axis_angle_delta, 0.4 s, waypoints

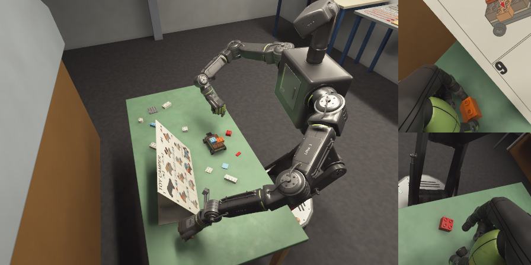R 368 -241 875, 0 0 -100, -74 67 -1, 26, tips 15 19 125, 15 75 125, 6 44 74, -10 40 66, -22 39 60. L 606 387 761, 0 0 -100, -100 3 0, 19, tips 15 -23 124, 15 -72 125, 7 -43 74, -10 -40 66, -21 -39 59. Base. Camera 567 828 1773, -5 -72 -69, -99 12 -5

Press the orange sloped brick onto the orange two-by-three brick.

right position: 0.0 0.0 0.0; gripper: 2.6; thumb: 0.0 0.0 0.0; index: 0.0 0.0 0.0; middle: 0.0 0.0 0.0; ring: 0.0 0.0 0.0; little: 0.0 0.0 0.0
left position: 0.0 0.0 0.0; gripper: 0.0; thumb: 0.0 -0.9 -0.2; index: 0.1 0.9 -0.2; middle: 0.0 0.0 -0.1; ring: 0.0 0.0 0.0; little: 0.0 -0.1 0.0
base: 0.0 0.0 0.0
